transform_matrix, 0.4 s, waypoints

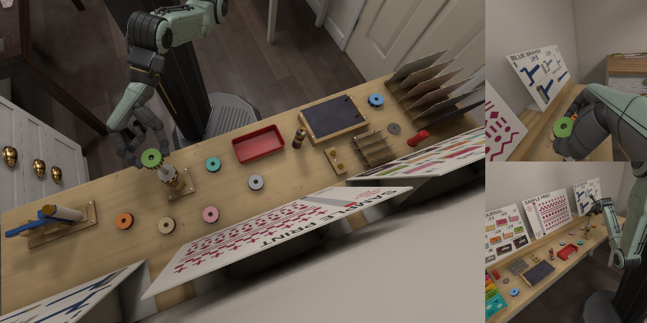R 80 -497 229, 44 -54 -72, -78 -63 0, 28, tips 20 23 149, 19 86 150, 8 54 76, -14 51 67. Base. Camera 359 -653 740, -12 34 -93, 97 22 -4
matrix: 0.455 -0.777 0.436 0.080 -0.559 -0.630 -0.539 -0.497 0.693 0.001 -0.721 0.229; gripper: 0.028; thumb: 0.020 0.023 0.149; index: 0.019 0.086 0.150; middle: 0.008 0.054 0.076; ring: -0.014 0.051 0.067
base: 0.000 0.000 0.000

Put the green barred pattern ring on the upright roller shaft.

matrix: 0.448 -0.783 0.432 0.080 -0.566 -0.622 -0.541 -0.497 0.692 -0.002 -0.722 0.184; gripper: 0.014; thumb: 0.021 0.041 0.146; index: 0.023 0.068 0.146; middle: 0.009 0.054 0.076
